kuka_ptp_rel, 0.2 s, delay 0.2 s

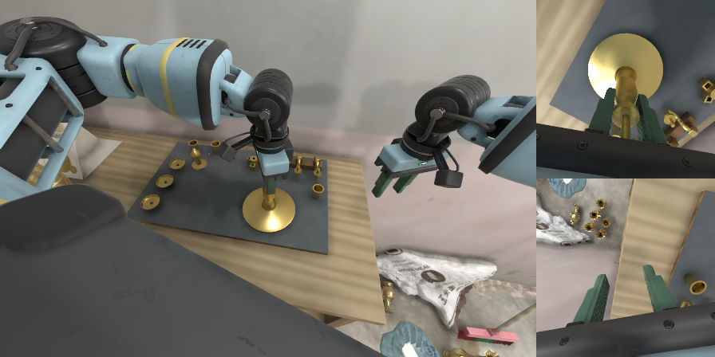R joints 120 22 -97 85 -84 86 -157, 543 -92 127, -1 0 -100, -63 78 0, 45. L joints 126 40 -103 115 -84 82 -158, 440 160 127, 0 0 -100, 78 62 0, 27. Torso joints 431. Base. Head 26 50. Camera 170 34 497, 58 28 -76, 43 -90 0

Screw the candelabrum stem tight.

R: PTP_REL {A1 0.01, A2 0.02, A3 0.00, A4 0.05, A5 0.00, A6 0.00, A7 0.03}
L: PTP_REL {A1 0.02, A2 0.30, A3 0.03, A4 0.46, A5 -0.38, A6 -0.33, A7 0.45}
L: GRIP(39.6)
